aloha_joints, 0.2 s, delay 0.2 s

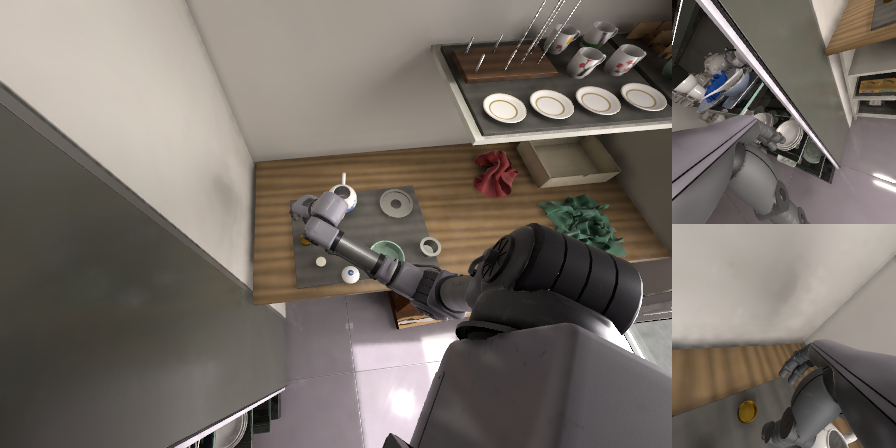R joints -1 10 99 0 -63 16, 479 -347 207, -1 1 -100, 97 -23 -1, 60, tips 15 9 125, 24 85 126, 5 84 125, -11 40 66, -27 38 60. L joints -53 2 115 0 -30 2, 130 281 111, -9 0 -100, -100 0 9, 96, tips 15 12 123, 26 -105 124, 5 -106 125, -16 -106 122, -40 -102 103. Torso joints 745. Base. Head -60 63. Camera 192 -54 988, 23 -39 -89, -86 -51 0
[-0.924, 0.041, 2.000, 0.008, -0.517, 0.033, 1.00, 0.015, 0.012, 0.123, 0.026, -0.105, 0.124, 0.005, -0.106, 0.125, -0.016, -0.106, 0.122, -0.040, -0.102, 0.103, -0.015, 0.167, 1.732, 0.001, -1.098, 0.287, 0.63, 0.015, 0.009, 0.125, 0.024, 0.085, 0.126, 0.005, 0.084, 0.125, -0.011, 0.040, 0.066, -0.027, 0.038, 0.060, 0.745, 0.000, 0.000, 0.000, -1.040, 1.103]

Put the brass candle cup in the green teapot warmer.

[-0.924, 0.041, 2.000, 0.010, -0.518, 0.032, 1.00, 0.015, 0.012, 0.123, 0.026, -0.105, 0.124, 0.005, -0.106, 0.125, -0.016, -0.106, 0.122, -0.040, -0.102, 0.103, 0.074, 0.134, 1.318, -0.031, -0.765, 0.281, 0.63, 0.015, 0.009, 0.125, 0.024, 0.085, 0.126, 0.005, 0.085, 0.125, -0.011, 0.040, 0.066, -0.027, 0.038, 0.060, 0.745, 0.000, 0.000, 0.000, -1.037, 1.103]
